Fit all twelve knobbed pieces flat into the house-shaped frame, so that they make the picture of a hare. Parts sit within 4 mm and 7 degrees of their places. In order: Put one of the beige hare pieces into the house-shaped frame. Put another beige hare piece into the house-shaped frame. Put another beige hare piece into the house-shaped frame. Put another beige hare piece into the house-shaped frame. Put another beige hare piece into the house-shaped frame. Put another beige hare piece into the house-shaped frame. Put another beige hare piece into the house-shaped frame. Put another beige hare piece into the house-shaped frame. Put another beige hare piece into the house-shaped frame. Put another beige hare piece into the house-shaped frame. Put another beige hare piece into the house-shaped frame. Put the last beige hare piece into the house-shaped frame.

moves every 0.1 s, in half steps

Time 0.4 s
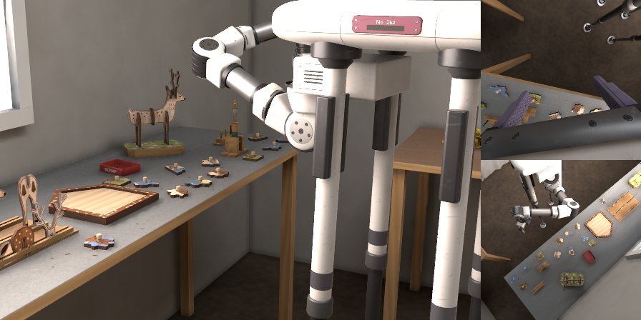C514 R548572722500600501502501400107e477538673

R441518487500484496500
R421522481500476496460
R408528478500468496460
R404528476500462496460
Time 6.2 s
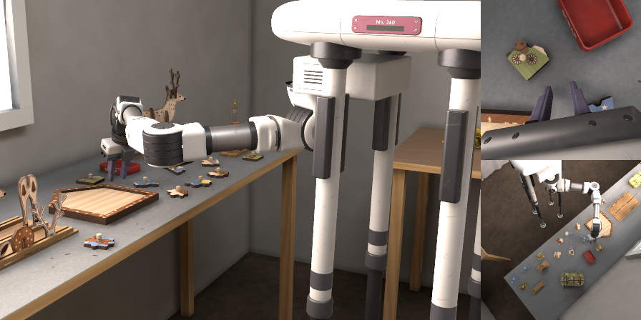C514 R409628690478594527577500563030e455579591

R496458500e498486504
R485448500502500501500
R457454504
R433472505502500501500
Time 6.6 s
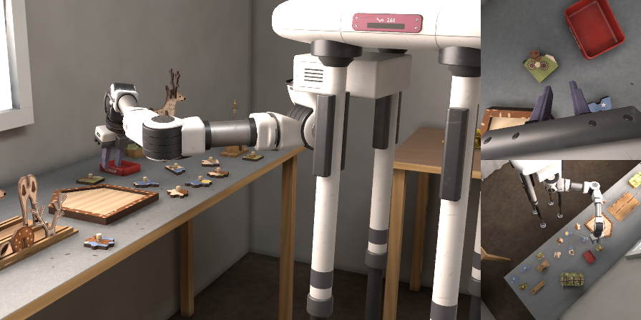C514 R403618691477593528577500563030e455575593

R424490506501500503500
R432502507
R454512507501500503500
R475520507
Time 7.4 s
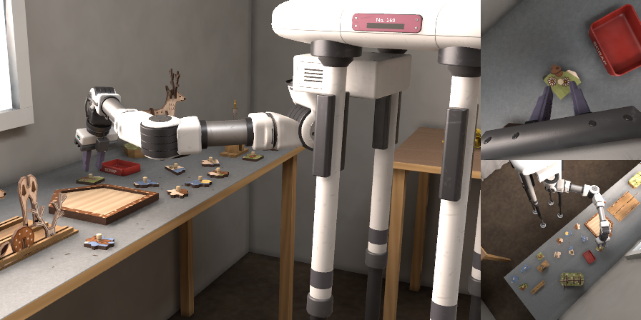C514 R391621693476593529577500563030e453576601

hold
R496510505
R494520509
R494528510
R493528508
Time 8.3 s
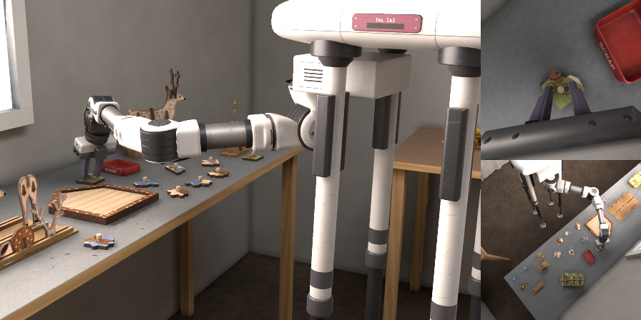C514 R389628695476593529577500563030e452579603

R500502500
hold
hold
R500500500500500500470
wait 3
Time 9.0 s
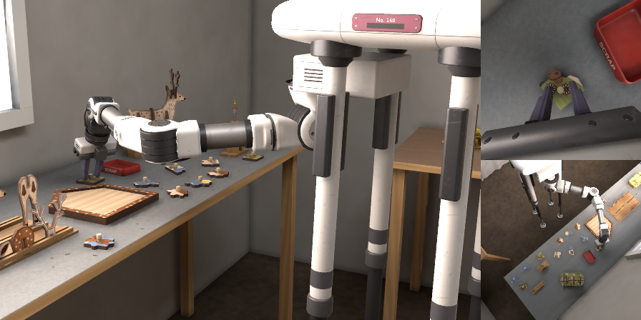C514 R389628695476593529577500563023e452579603

hold
hold
hold
hold
R500494500
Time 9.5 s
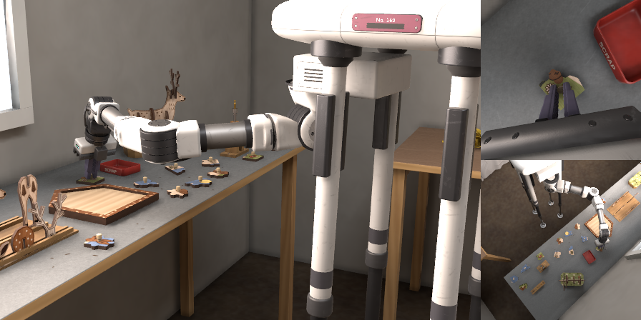C514 R389628695476593529577500563010e452579603

R500480500
R504464495500496500500
R512452486500486500500
R522450472500476500500
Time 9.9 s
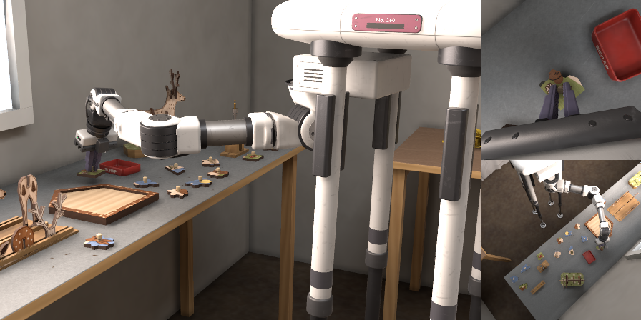C514 R390620693474593527573500568010e452576602

R531456461500468500500
R538468455501462498500
R538478455501460498500
R534484458500462500500
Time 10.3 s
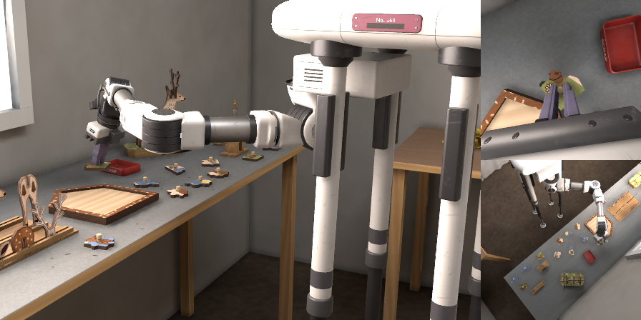C514 R398614684468593520553500585010e455571593

R534488460500462500500
R532490459500460500500
R531494461501460498500
R530496463501462498500
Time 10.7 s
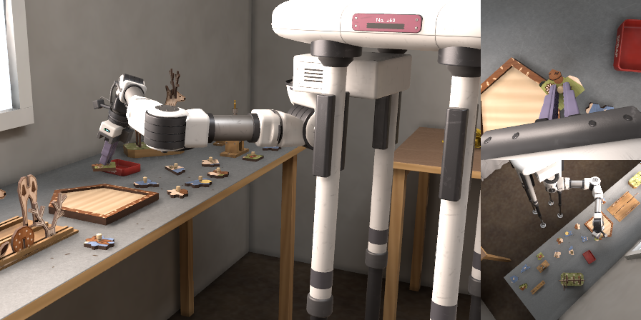C514 R404612676464593511528499596010e457568587

R530496463498462499500
R533498462498462499500
R533500462500460500500
R531500461501460498500
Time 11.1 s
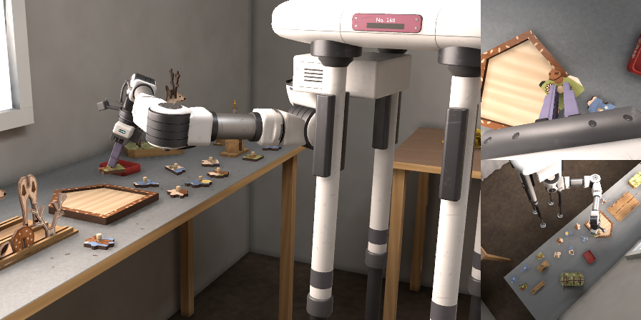C514 R410612670462592502504500600010e459566583

R531500461501462498500
R531500461498462499500
R534502458498462499500
R537502457500460500500
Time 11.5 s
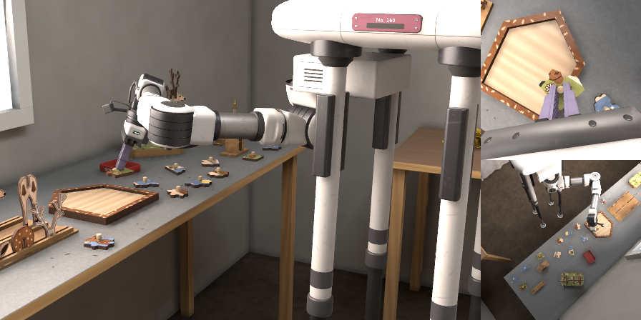C514 R418612660464593490474500597010e460565580

R538504453500460500500
R538504453500464500500e518472477
R538508453501468498500e521466474
R534510460501474498500
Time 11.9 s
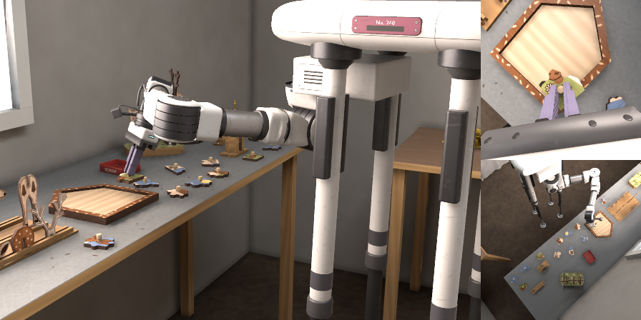C514 R425613652466592483453499588010e464561575

R525516469501482498500
R513520484
R505518493498496499500
R501510498
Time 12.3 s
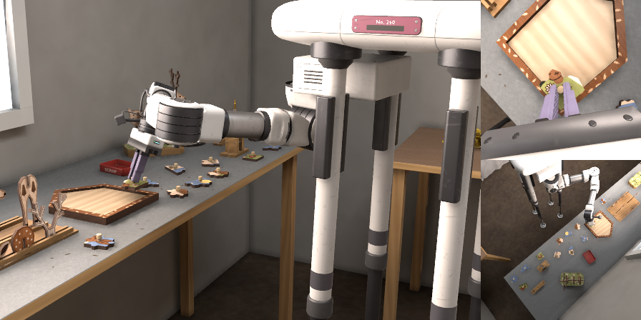C514 R428617648469593479445500584010e465562572

R500506500
hold
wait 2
R500502500
R502506501
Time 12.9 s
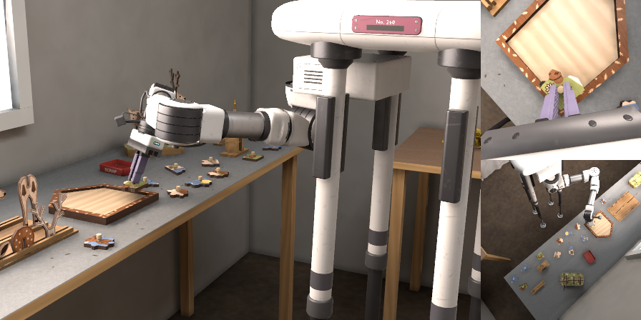C514 R428617648469593479445500584010e465562572

R502510501
R501512503
R499512502
R500512500
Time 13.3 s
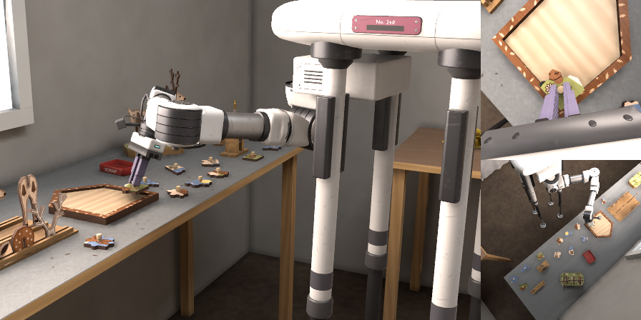C514 R428620648469593479445500584010e465563572

R500512500
R500512500
R500512500500502500500
R500512500
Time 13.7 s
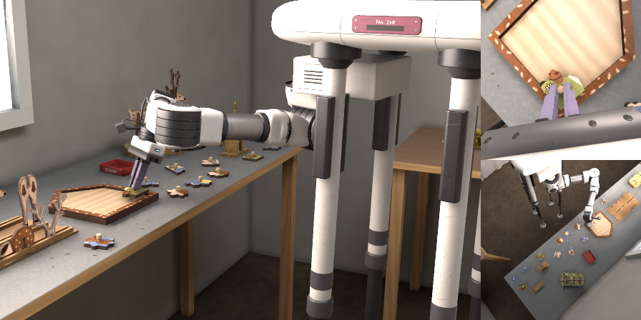C514 R428622648469593479446500584010e465564572

R500512500
R502510501
R504506502
R504504502
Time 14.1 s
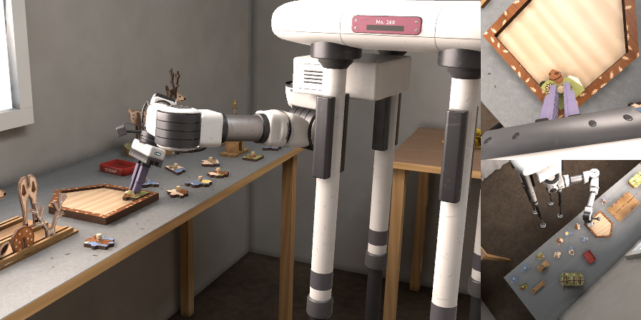C514 R429624648468593480446500584010e465565572

hold
R502504501
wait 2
R499502502500500500520
hold
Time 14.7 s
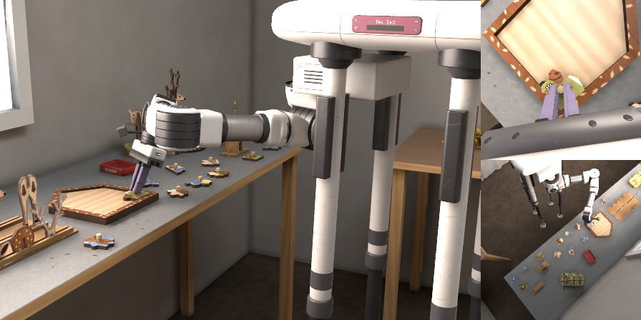C514 R429624648468592479446500584010e465565572

hold
hold
R500500500
hold
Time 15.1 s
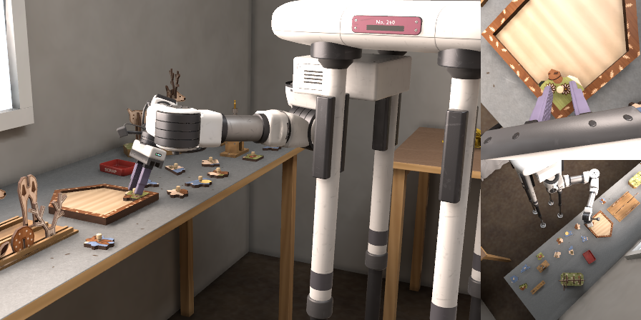C514 R429625648468592479446500584030e464565573

R500494500
R500480500
R507468509500502500500
R522460526500508500500
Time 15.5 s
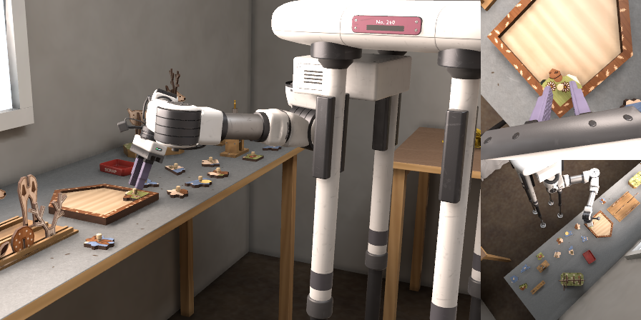C514 R430620649468592480447500585030e465563573

R540460551501514498500
R554468574501522498500e482452551
R563478588500528500500e477450566
R569484595500532500500e474466569
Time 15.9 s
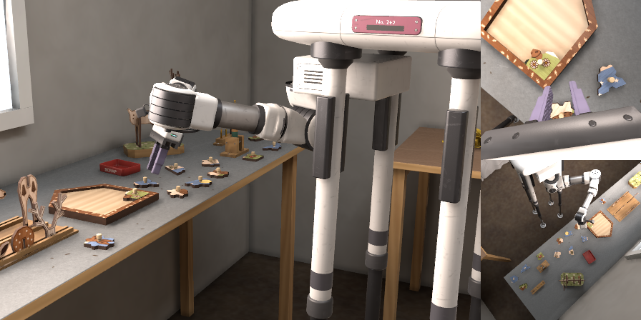C514 R439615662466593484459500591030e461555582

R571488596501534498500
R572490594501538498500
R570492593503540499500
R569494591503540499500
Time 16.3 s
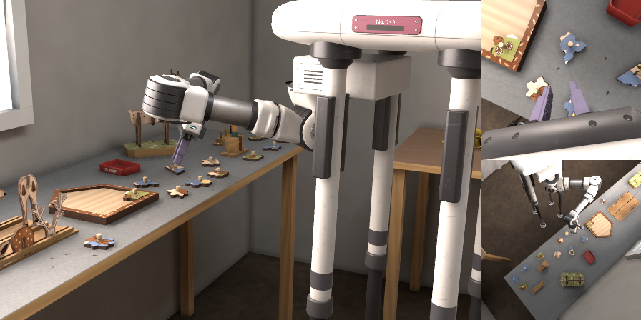C514 R455612684463593495487500599030e456553597

R566496587500540500500
R564498586500540500500
R562498586500540500500
R561498583501542498500
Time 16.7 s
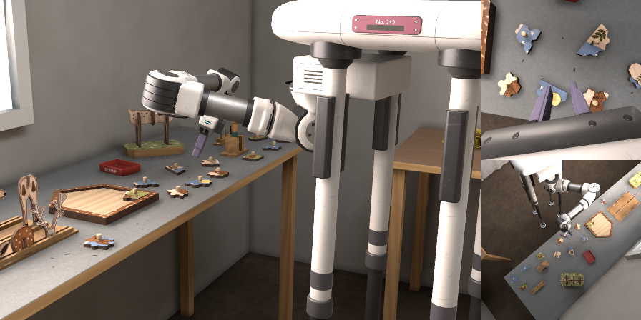C514 R466612699463593504512500599030e453553614

R562500581501542498500
R562502581501540498500
R563502584500540500500
R562502586500540500500
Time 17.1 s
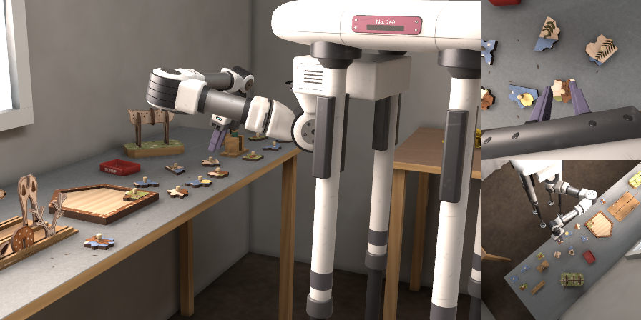C514 R481612718467593515543500590030e454553630

R564504586500540500500e510516582
R565506589501540498500
R569508591501540498500
R570508593502538501500
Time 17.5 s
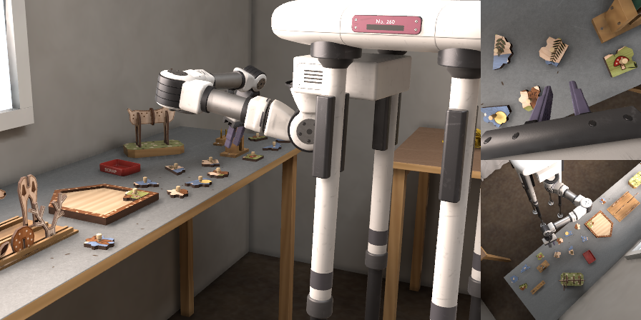C514 R492613734473594522564500577030e457556648

R570510593502536501500
R570512593501534498500
R565514589501530498500
R558516580500524500500
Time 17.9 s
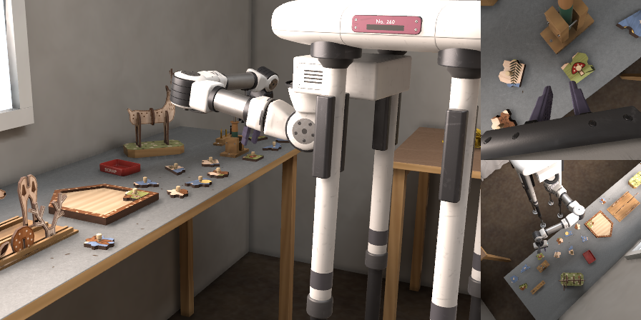C514 R508616755480594529582500558030e464558665

R545518566502516501500
R527522545502510501500
R509522525
R502516512
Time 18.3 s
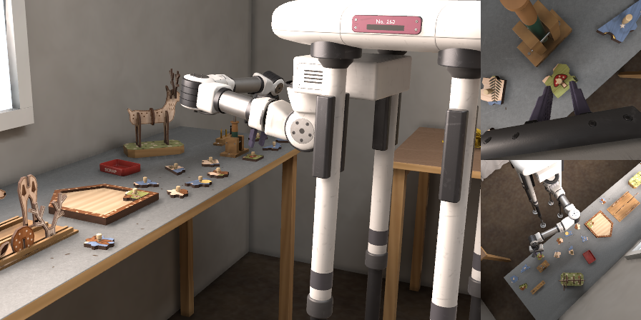C514 R512620764481594530585500553030e470561674

R500506504
hold
R498500499
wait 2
R495512502
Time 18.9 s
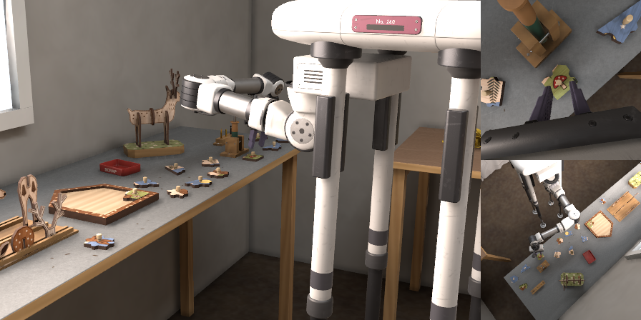C514 R512621764481593530585500553030e470562674

R490522504
R488530508
R491528507
R495522507
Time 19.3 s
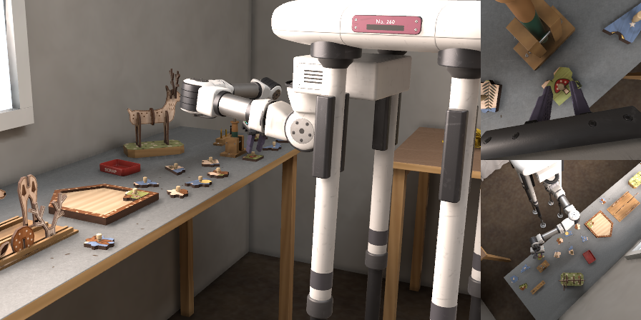C514 R510626765481593530585500553030e469565675

R497514503
R499510502
hold
hold
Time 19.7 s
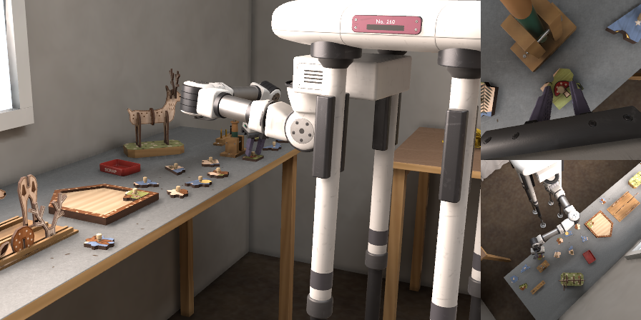C514 R510628766481593530585500553030e470566675

R500500500
hold
hold
R500500500500500500470
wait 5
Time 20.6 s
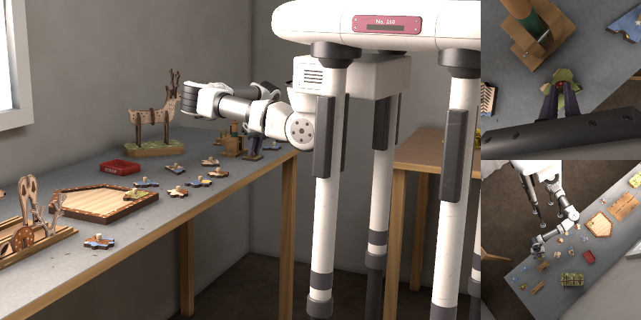C514 R510628766481593530585500553011e470566675

hold
hold
R500494500
R500480500
R491464490
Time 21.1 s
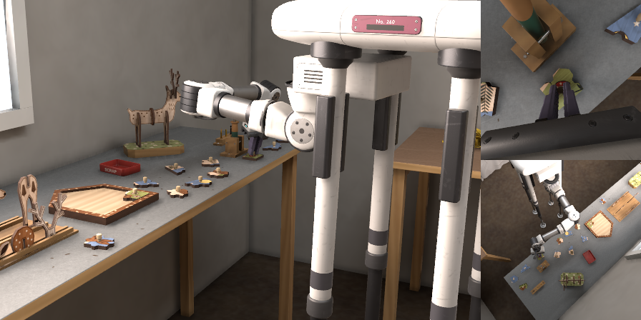C514 R510626766481593530585500553010e470565675

R480454470
R463452446
R449458423
R437462410
